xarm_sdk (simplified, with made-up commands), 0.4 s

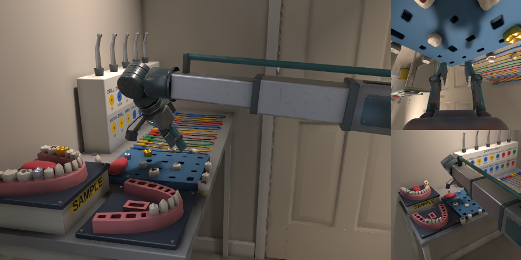R 765 -166 931, -33 -41 -85, 79 -62 -1, 36. Base. Camera 538 674 1241, 19 -94 -30, -98 -20 -1
arm.set_servo_cartesian([764.6, -165.5, 931.4, -179.7, 31.8, 51.9])
arm.set_gripper_position(316)
base.move(0.0, 0.0, 0.0)

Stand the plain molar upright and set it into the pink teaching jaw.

arm.set_servo_cartesian([754.2, -251.5, 899.5, -179.8, 43.5, 57.2])
